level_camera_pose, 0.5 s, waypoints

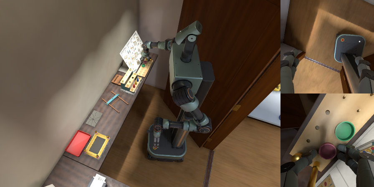R 75 1478 1527, 0 100 0, -95 0 -30, 46, tips 0 -32 145, 12 31 147, -12 31 146. L 145 1440 584, -1 100 -9, 4 9 99, 126, tips 0 75 145, 12 -74 147, -12 -74 147. Base. Camera 1513, 1 81 59, 100 -1 0
R519869632500600500405500470046t500500500i500500500m500500500 L536860396499600491504509599126t500500500i500500500m500500500 B500500500

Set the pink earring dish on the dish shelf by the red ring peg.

R519871632500600500405500470038t500505500i500495500m500496500
